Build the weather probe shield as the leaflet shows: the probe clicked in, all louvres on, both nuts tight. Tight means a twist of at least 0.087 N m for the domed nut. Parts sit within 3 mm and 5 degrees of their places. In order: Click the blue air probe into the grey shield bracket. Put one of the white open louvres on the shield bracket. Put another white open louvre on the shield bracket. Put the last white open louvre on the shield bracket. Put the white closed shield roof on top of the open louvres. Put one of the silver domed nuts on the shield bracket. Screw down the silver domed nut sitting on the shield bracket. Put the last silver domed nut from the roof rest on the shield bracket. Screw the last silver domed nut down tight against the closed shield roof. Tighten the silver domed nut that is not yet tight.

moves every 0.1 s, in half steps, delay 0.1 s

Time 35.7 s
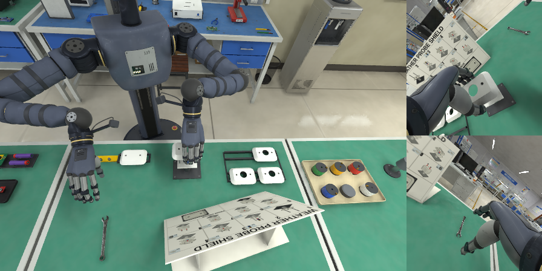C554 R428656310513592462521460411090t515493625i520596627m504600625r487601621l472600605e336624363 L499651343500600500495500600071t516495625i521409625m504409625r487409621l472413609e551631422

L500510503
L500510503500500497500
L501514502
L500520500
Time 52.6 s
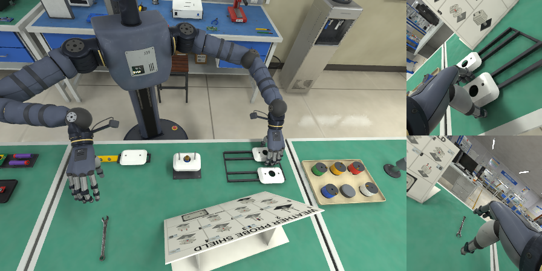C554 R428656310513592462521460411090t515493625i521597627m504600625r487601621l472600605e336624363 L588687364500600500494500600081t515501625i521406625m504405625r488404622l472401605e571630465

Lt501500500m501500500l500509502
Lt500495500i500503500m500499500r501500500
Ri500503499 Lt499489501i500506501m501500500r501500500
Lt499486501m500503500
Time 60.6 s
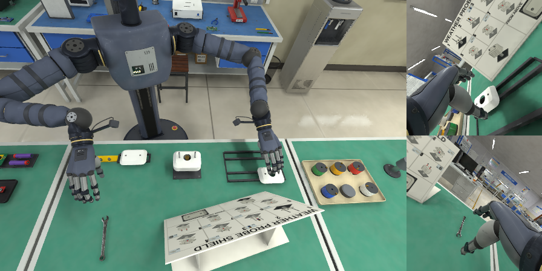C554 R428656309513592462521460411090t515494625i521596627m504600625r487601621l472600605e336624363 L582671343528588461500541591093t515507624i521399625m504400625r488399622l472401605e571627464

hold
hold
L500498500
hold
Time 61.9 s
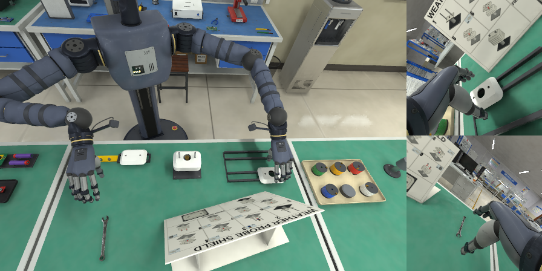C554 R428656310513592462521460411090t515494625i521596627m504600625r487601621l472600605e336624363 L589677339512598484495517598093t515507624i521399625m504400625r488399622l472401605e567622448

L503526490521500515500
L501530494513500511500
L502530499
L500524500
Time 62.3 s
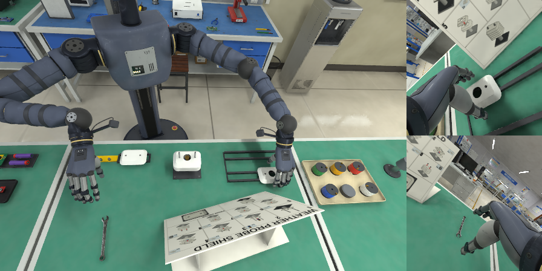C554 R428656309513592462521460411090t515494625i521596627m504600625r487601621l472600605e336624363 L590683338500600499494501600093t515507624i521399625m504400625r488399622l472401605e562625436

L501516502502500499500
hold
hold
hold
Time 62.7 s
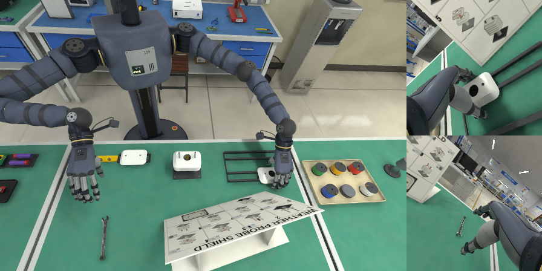C554 R428656310513592462521460411090t515493625i521596627m504600625r487601621l472600605e336624363 L590687338500600500494500600093t515507624i521399625m504400625r488399622l472401605e560627434

Lt500495500i500505500m500504500r500504500l500504502
Lt500487500i500512500m500511500r500512500l500511504
Lt500488500i500512500m500512500r500512500l500511504
Lt500490500i500510500m500511500r500511500l500505502
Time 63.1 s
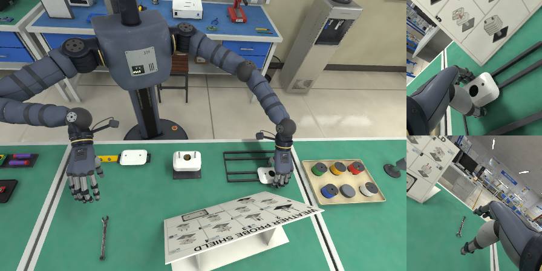C554 R428656310513592462521460411090t515493625i521596627m504600625r487601621l472600605e336624363 L590687338500600500494500600076t515498625i521408625m504407626r488407622l472409608e560627434

Lt500497501i500500501m500499500r500503500
Lt500491501i500501501r499500500
L500496500t500487500i500503500m500498499
L500484500t499489500i500505500m500501500r500501500
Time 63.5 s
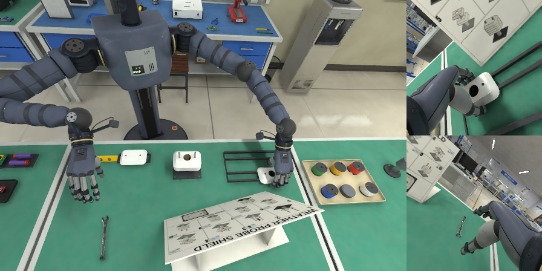C554 R428656310513592462521460411090t515494625i521596627m504600625r487601621l472600605e336624363 L590687338500600500494500600073t516496625i521409626m504408626r487410622l472411609e560627434

L500468500i500507500m500504500
L494452502t499490500i500508500m500505500l500501500e510470510
L485442503m500504500e513462515
L462436503
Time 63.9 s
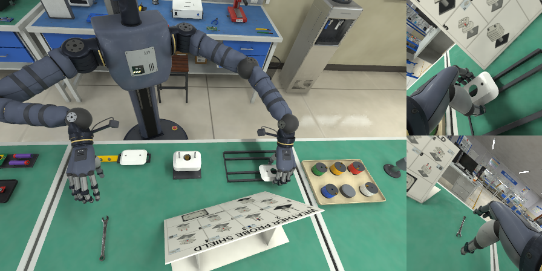C554 R428656309513592462521460411090t515494625i521597627m504600625r487601621l472600605e336624363 L589679338500600500494500600071t515496625i521410625m504410625r487409621l472412610e562623435

L438440503
L419448505
L409458507
L403462506
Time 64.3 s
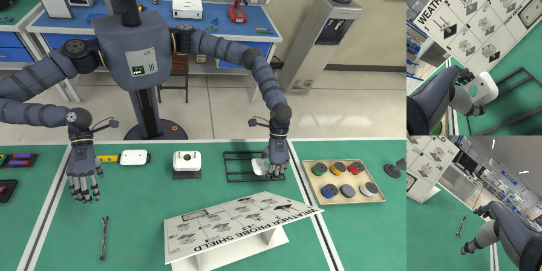C554 R428656310513592462521460411090t515493625i521597627m504600625r487601621l472600605e336624363 L575667339500600500494500600071t515496625i521410625m504410625r487409622l472412609e565615441

L406462507
L405462505e498466501
L403462506
L401462508
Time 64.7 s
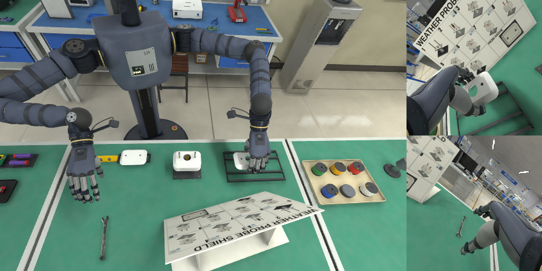C554 R428656309513592462521460411090t515493625i521597627m504600625r487601621l472600605e336624363 L555659340500600500494500600071t515496625i521410625m504410625r487409622l472412609e566609444

L403464506
L402466505
L402468505e485470479
L400478506e481470474
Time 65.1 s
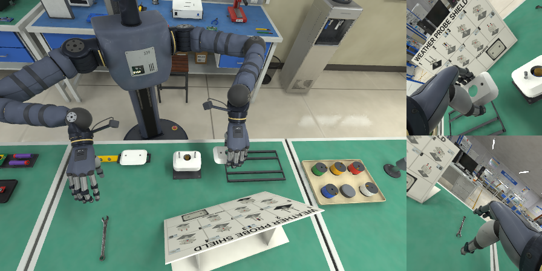C554 R428656310513592462521460411090t515493625i521597627m504600625r487601621l472600605e336624363 L534652341500600500494500600071t515496625i521410625m504410625r487409622l472412609e564603441

L399488507
L401500508
L409504504
L422508505
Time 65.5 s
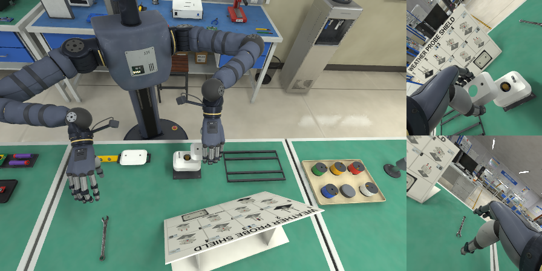C554 R428656310513592462521460411090t515493625i521597627m504600625r487601621l472600605e336624363 L513650343500600500494500600071t515496625i521410625m504410625r487409622l472412609e559599434

L434506504
L451504504
L465504503e487492485
L481502501
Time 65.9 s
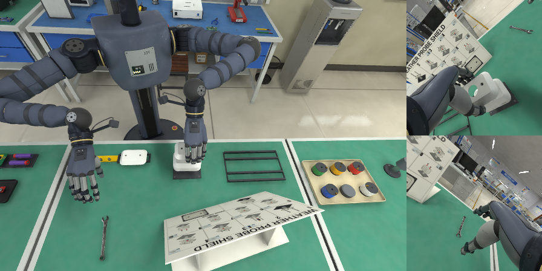C554 R428656309513592462521460411090t515494625i521597627m504600625r487601621l472600605e336624363 L500651344500600501494500600071t515496625i521410625m504410625r487409622l472412609e555598428

hold
hold
hold
hold
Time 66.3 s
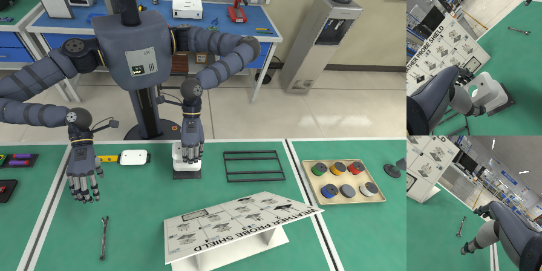C554 R428656310513592462521460411090t515494625i521597627m504600625r487601621l472600605e336624363 L498651344500600500494500600071t515496625i521410625m504410625r487409622l472412609e553597426

Ri500503499 L500504500499502496500
L500508500501504492500
L500512500
L500512500
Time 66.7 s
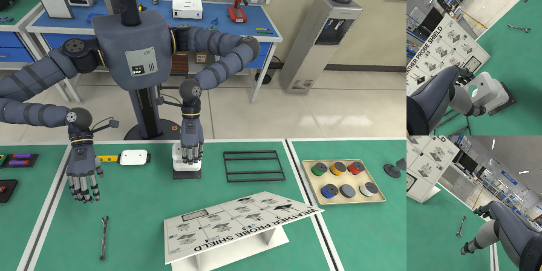C554 R428656310513592462521460411090t515494625i521597627m504600625r487601621l472600605e336624363 L498652344504600501496499600071t515496625i521410625m504410625r487409622l472412609e553597426

L500514500
L501516502
L500522500
L500528500
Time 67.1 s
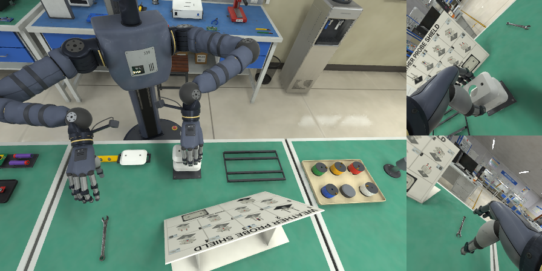C554 R428656310513592462521460411090t515494625i521597627m504600625r487601621l472600605e336624363 L499656344504600501496499600071t515496625i521410625m504410625r487409622l472412609e553598425

L500532500
L500530500
L500524500
L500518500
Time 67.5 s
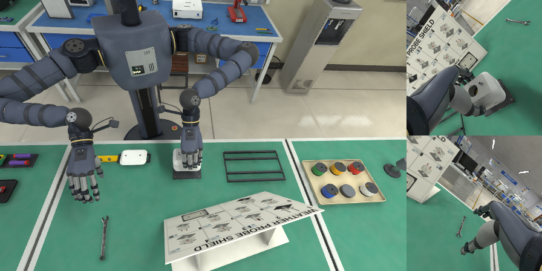C554 R428656310513592462521460411090t515494625i521597627m504600625r487601621l472600605e336624363 L499662343504600501496499600071t515496625i521411625m504410625r487410621l472412609e553602425

hold
L500502500
Lt501489500i499505500m500502500r501502500
hold
Lt501492500i500504500m500501500
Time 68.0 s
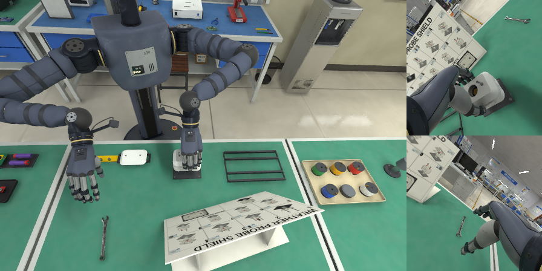C554 R428656310513592462521460411090t515494625i521597627m504600625r487601621l472600605e336624363 L499664343504600501496499600071t515496625i521411625m504410625r487410621l472412609e553603424

Lt500497500i500502500r500501500
Lt499501500i501500500m500499500r499499500l500499500
Lt499502500i500498500m500498500r499497500
Lt499503500i500497500m500496500r500496500l500497499
Li500497500l500497499
Ll500495498
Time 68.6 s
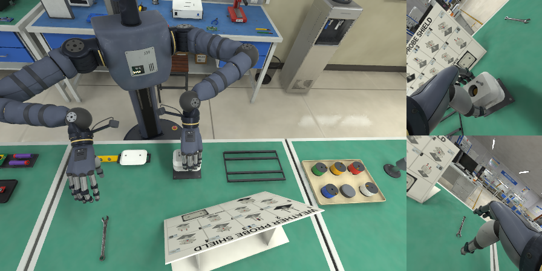C554 R428656310513592462521460411090t515494625i521597627m504600625r487601621l472600605e336624363 L499664343504600501496499600076t515499624i521408625m504408626r487407621l472411609e553603424

Lt500501500l500495498
L501496502t500504500i500496500m500497500r500496500l500494498
L501474502t500506500i500494500m500494500r500494500l500493497e497478502
L507448502499502498500l500495497
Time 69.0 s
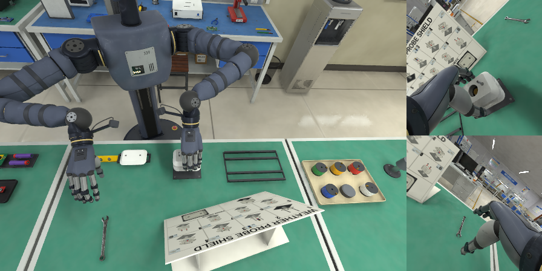C554 R428656309513592462521460411090t515494625i521597627m504600625r487601621l472600605e336624363 L499663344504600501496499600084t515503624i521404625m504404626r488403622l472404606e553603424

L531438512496504495500i500497500r500497500
L562444524492504493500
L588464530489504491500
L601484533486506491500
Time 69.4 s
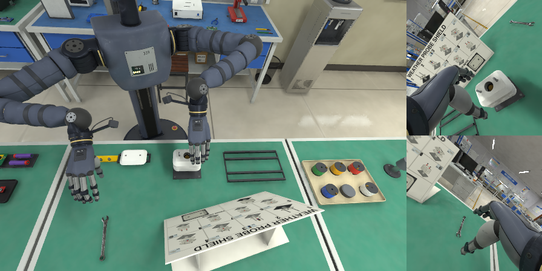C554 R428656309513592462521460411090t515494625i521597627m504600625r487601621l472600605e336624363 L505652346507600498498502600092t515506624i521399625m504400626r488399622l473403606e557597431

L605492535487508489500e547508592
L603494536486508488500e540512592
L602492537486506488500e535516596
L603496536486506488500e528522593
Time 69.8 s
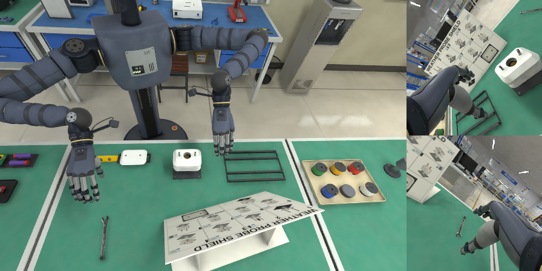C554 R428656309513592462521460411090t515494625i521597627m504600625r487601621l472600605e336624363 L530649353515598485504514599092t515506624i521399625m504400626r488399622l473403606e567600450

Ri500503499 L605494535486508488500e522520595
L605494535486508488500
L603492536485506489500
L600494536487506489500
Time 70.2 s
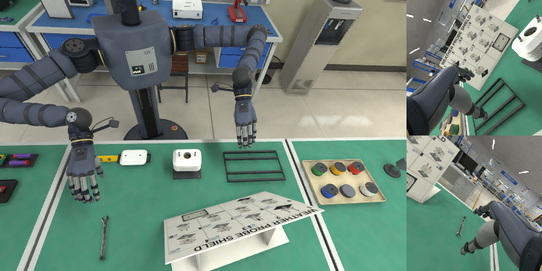C554 R428656310513592462521460411090t515494625i521597627m504600625r487601621l472600605e336624363 L553648361523594474511524596092t515506624i521399625m504400626r488399622l473403606e572604470

L596494534490504493500
L587494528492504493500
L568496522
L548496515499500498500
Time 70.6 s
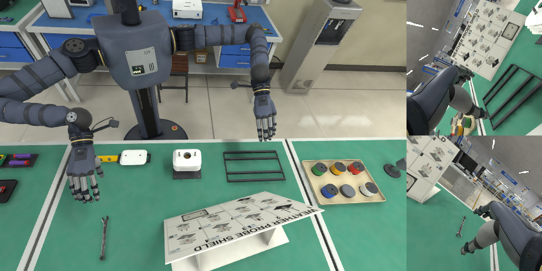C554 R428656310513592462521460411090t515494625i521597627m504600625r487601621l472600605e336624363 L572646367527590467516530594092t515506624i521399625m504400626r488399622l473403606e572609484

L526496508
hold
L500500500
hold
hold
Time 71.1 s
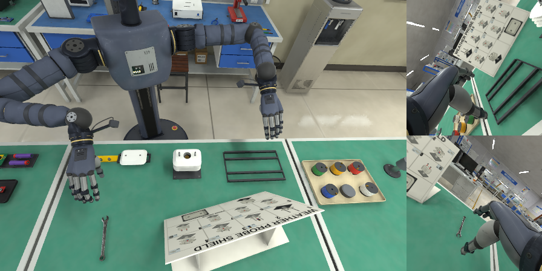C554 R428656310513592462521460411090t515494625i521597627m504600625r487601621l472600605e336624363 L577646369527590467516530594092t515506624i521399625m504400626r488399622l473403606e572609487

R500494500e500494500 L500494500e500486500
R500482500e500482500 L500482500e500476500
R500468500e500468500 L500468500e500466500
R498458501e500458500 L498460501e500458500
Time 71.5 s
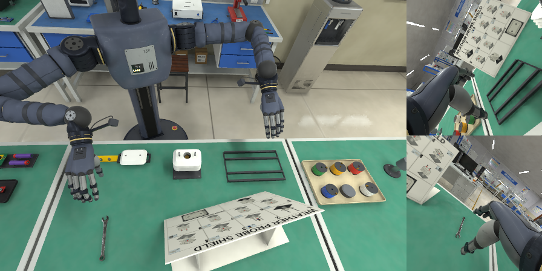C554 R428654309513592462521460411090t515494625i521597627m504600625r487601621l472600605e336622363 L577644369527590467516530594092t515506624i521399625m504400626r488399622l473403606e572607487

R500450500e500454500 L500450500e500454500
R500442500e502452499 L500440500e500452500
R500448500e500452500 L500446500e500452500
R498452501e500452500 L500452500e500454500
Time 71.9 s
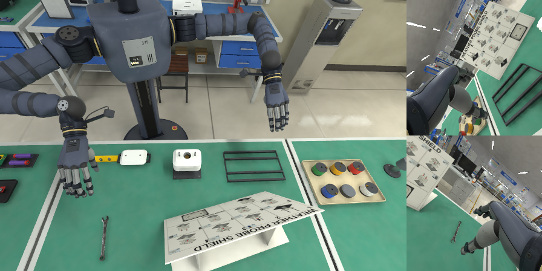C554 R428644309513592462521460411090t515493625i521597627m504600625r487601621l472600605e336613363 L577634369527590467516530594092t515506624i521399625m504400626r488399622l473403606e572597487

R498460501e500458500 L500460500e500458500
R500462500e500462500 L500462500e500462500
R500462500e502462499 L500462500e500464500
R500464500e502466499 L498466501e500466500
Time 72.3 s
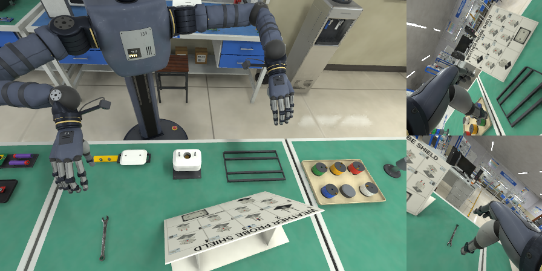C554 R428633310513592462521460411090t515493625i521597627m504600625r487601621l472600605e336603363 L577623369527590467516530594092t515506624i521399625m504400626r488399622l473403606e571588487

R500470500e500470500 L498470501e500470500
R500470500e500470500 L500470500e500470500
R500470500e500470500 L500470500e500470500
R500472500e500472500 L500470500e500470500
